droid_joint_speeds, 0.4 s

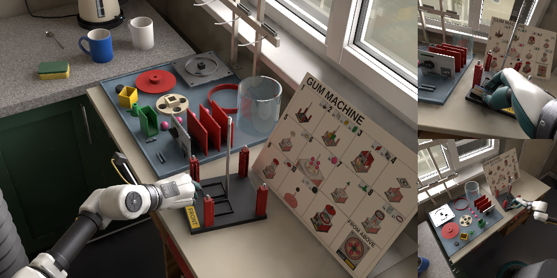R joints -13 51 116 18 -37 68, 487 -381 47, 46 31 -83, 85 -42 31, 0, tips 17 43 122, 21 58 125, 4 57 125, -10 40 66, -21 39 60. Torso joints 362. Base. Camera -43 -1049 969, 51 55 -66, 74 -68 0

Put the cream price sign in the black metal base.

[0.16, -0.20, 0.04, 0.00, -0.33, -0.35, 1.00, 0.000, 0.000, 0.000, 0.000, 0.000, 0.000, 0.000, 0.000, 0.000, 0.000, 0.000, 0.000, 0.000, 0.000, 0.000, 0.000, 0.000, 0.000, 0.000]
